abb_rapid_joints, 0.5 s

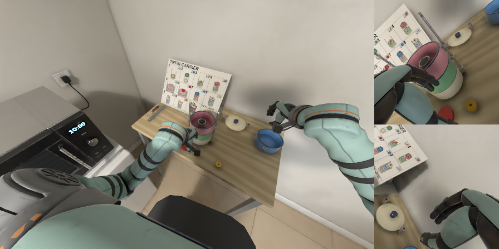R joints 43 44 -26 125 63 -103 76, 494 -154 252, 30 6 -95, 93 21 31, 25, tips 13 20 104, 17 58 105, 4 58 106. L joints 16 15 -26 138 54 -135 89, 363 109 134, 3 -12 -99, -100 1 -3, 66, tips 12 0 105, 18 -79 106, 4 -79 106. Torso joints 355. Base. Head 20 47. Camera 83 26 593, 61 23 -75, 34 -94 -1
T_ROB_R: MoveAbsJ [42.7,44.2,-26.2,125.3,62.5,-103.1,76.0], vmax, fine, tool0;
T_ROB_R: g_MoveTo 25.3;
T_ROB_R: Set_thumb [12.8,20.1,104.1];
T_ROB_R: Set_index [17.4,57.6,104.9];
T_ROB_R: Set_middle [3.9,58.5,105.7];
T_ROB_L: MoveAbsJ [15.5,14.9,-26.5,138.0,53.8,-134.8,89.3], vmax, fine, tool0;
T_ROB_L: g_MoveTo 66.0;
T_ROB_L: Set_thumb [12.4,0.0,104.5];
T_ROB_L: Set_index [18.0,-78.6,105.7];
T_ROB_L: Set_middle [3.5,-78.6,105.6];
Set_torso [354.5];
Set_base [0.0,0.0,0.0];
Set_head [20.0,47.2];

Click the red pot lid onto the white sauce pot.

T_ROB_R: MoveAbsJ [42.6,44.2,-26.1,125.4,62.5,-103.2,76.1], vmax, fine, tool0;
T_ROB_R: g_MoveTo 25.7;
T_ROB_R: Set_thumb [12.8,20.8,103.6];
T_ROB_R: Set_index [17.4,58.3,104.9];
T_ROB_L: MoveAbsJ [14.4,23.6,-26.1,125.2,43.7,-115.3,83.8], vmax, fine, tool0;
T_ROB_L: Set_index [18.0,-78.8,105.6];
T_ROB_L: Set_middle [3.5,-78.8,105.6];
Set_base [0.1,0.1,0.0];
Set_head [19.9,47.2];
